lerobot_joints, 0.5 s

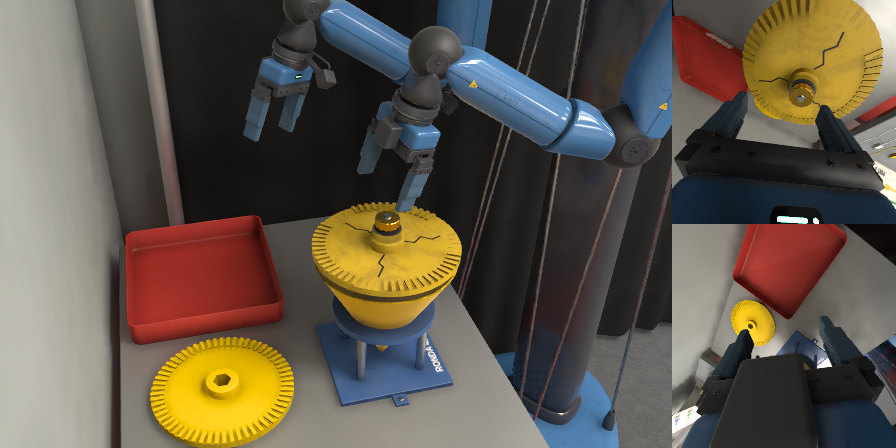R joints 27 -6 130 0 -105 52, 396 -380 359, 28 -15 -95, -95 -20 -25, 94. L joints -47 10 110 0 -104 34, 392 -115 351, 18 -20 -96, 23 96 -16, 94. Torso joints 845. Base. Camera 1147 509 941, -59 -58 -56, -70 72 0
{"right_j1.pos": 27.5, "right_j2.pos": -5.9, "right_j3.pos": 129.8, "right_j4.pos": -0.1, "right_j5.pos": -105.1, "right_j6.pos": 51.8, "right_grip.pos": 100, "left_j1.pos": -46.5, "left_j2.pos": 10.0, "left_j3.pos": 110.2, "left_j4.pos": 0.4, "left_j5.pos": -104.2, "left_j6.pos": 34.5, "left_grip.pos": 100, "t1.pos": 845.0, "forward.pos": 0.0, "left.pos": 0.0, "turn_left.pos": 0.0}

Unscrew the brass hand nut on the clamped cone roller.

{"right_j1.pos": 27.5, "right_j2.pos": -5.9, "right_j3.pos": 129.8, "right_j4.pos": -0.1, "right_j5.pos": -105.1, "right_j6.pos": 51.8, "right_grip.pos": 100, "left_j1.pos": -46.8, "left_j2.pos": 10.1, "left_j3.pos": 110.1, "left_j4.pos": -0.2, "left_j5.pos": -104.3, "left_j6.pos": 34.4, "left_grip.pos": 100, "t1.pos": 845.0, "forward.pos": 3.0, "left.pos": -2.5, "turn_left.pos": 3.9}
